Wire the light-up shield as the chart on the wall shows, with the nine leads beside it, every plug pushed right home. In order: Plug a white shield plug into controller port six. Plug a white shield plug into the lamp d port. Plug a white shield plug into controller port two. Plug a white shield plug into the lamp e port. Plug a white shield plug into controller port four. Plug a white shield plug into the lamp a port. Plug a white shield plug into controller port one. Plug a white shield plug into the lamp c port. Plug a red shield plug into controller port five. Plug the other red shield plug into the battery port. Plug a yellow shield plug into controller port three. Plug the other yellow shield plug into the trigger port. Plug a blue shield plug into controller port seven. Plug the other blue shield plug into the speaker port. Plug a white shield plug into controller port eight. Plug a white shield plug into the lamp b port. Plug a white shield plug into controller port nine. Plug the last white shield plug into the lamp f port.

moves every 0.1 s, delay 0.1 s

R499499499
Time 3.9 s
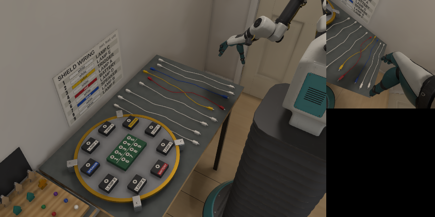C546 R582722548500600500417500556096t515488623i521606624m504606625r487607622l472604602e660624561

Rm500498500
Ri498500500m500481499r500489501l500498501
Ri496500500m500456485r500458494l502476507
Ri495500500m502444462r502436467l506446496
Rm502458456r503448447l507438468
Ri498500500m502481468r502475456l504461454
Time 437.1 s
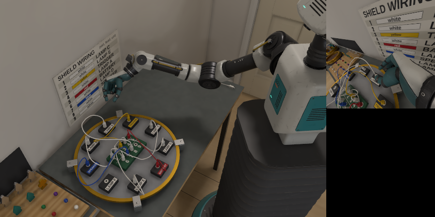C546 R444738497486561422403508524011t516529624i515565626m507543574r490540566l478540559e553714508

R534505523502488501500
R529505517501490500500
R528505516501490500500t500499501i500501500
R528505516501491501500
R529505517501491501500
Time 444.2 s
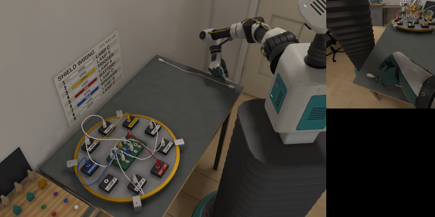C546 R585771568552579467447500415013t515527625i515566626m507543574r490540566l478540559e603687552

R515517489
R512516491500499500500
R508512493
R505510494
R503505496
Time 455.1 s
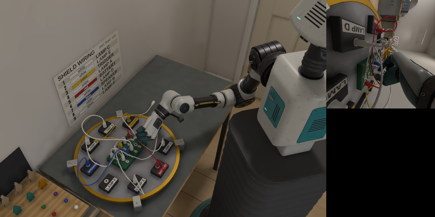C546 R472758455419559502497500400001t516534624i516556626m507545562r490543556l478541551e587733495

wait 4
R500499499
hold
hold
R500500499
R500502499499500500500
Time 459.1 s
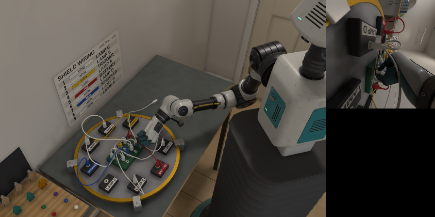C546 R472765455419559501497498400000t511537623i516558626m507545562r490543556l478541551e588734494

R498507501
R497507502
R498507502
R499507502
R500507502
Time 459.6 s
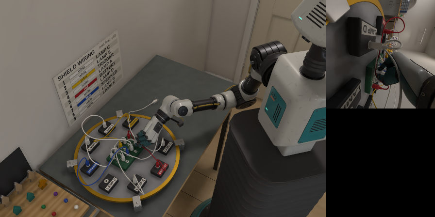C546 R472765455419559501497498400000t511537623i516558626m507545562r490543556l478541551e587734494

hold
hold
R499501501
R499495500
R498495500
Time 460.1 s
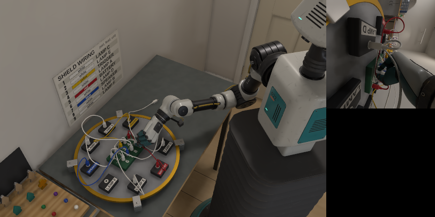C546 R472765455419559501497498400000t512537623i516558626m507545562r490543556l478541551e587734494

hold
R500498500
R500501500
R499502501
R499504501
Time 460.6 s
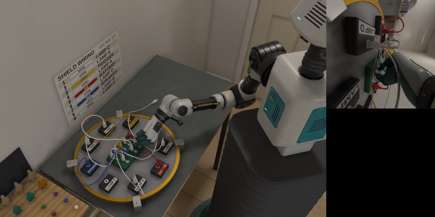C546 R472764455420560501497498400000t513537623i516558626m507545562r490543556l478541551e587734494

R498505502
R497507503
R498507504
R499507505
R500507504
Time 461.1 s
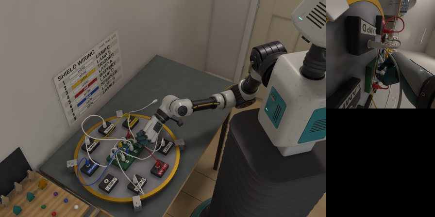C546 R472765455419559501498498400000t512538623i516558626m507545562r490543556l478541551e587734495

R501507504
R501507502
R501508501
R501508500
R500508500
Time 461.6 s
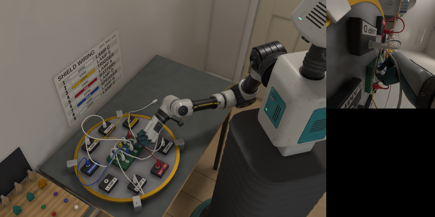C546 R472765455419559501498498400000t511538623i516559626m507545562r490543556l478541551e587733495

R498508500
R497508500
R497508501
R497508503
R498508503
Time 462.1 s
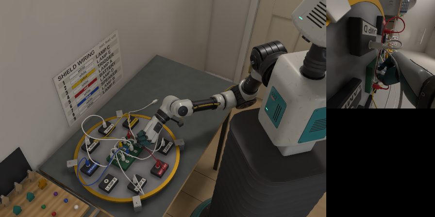C546 R472765455419559501497498400000t511538623i516558626m507545562r490543556l478541551e587734494

R499508503
R499508502
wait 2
R499504500t506519492i505474488m500500501r500500501l500500501
R500501499t505508497i502487494m500500504r500500503l501499503
R500500499t504495501i500502499m499499509r500499505l501498507
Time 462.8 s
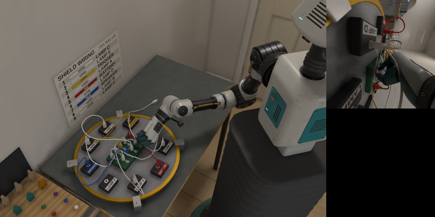C546 R472765455419559501497498400000t511538623i516559626m507545563r490543556l478542551e587734494

R500500499t503490501i499508499m499499507r500498505l500498504
Rt503489502i499508500r500499504
Rt502490501i499507500m500500502l500500502
R500498499i500502500m500500502r500500502
R500498499t502496500m500500502r500500502
